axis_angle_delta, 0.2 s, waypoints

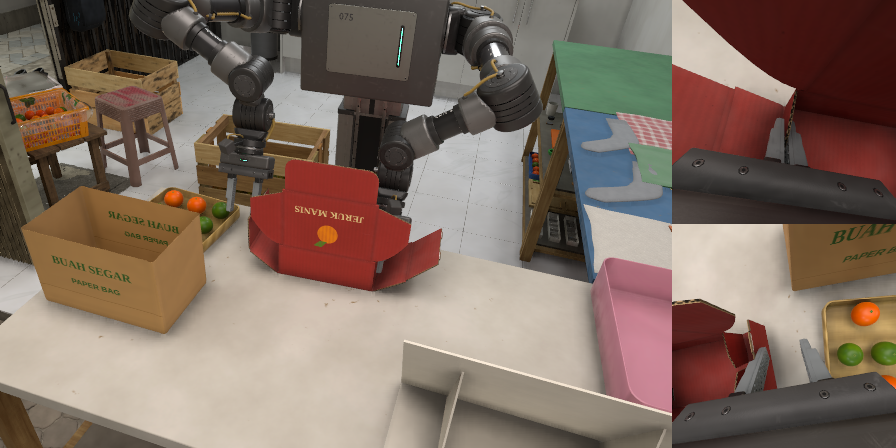R 532 -201 889, 44 0 -90, -2 -100 -1, 44. L 553 114 808, 57 -3 -82, -5 -100 0, 3. Base. Camera 1446 166 1533, -81 -14 -57, -21 98 6

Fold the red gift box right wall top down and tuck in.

right position: 0.2 3.3 0.8; rotation: 0.90 -0.16 0.41 1.2; gripper: 7.6
left position: 0.2 0.2 -0.7; rotation: -0.04 -0.99 0.16 0.7; gripper: 0.3
base: 0.0 0.0 0.0
